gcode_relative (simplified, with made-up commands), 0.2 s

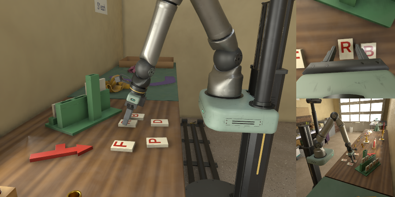R 450 147 28, 34 -1 -94, -1 -100 0, 63. Base. Camera 275 971 374, 10 -95 -30, -99 -11 0

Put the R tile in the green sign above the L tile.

G91 G1 X0.1 Y0.4 Z-10.4
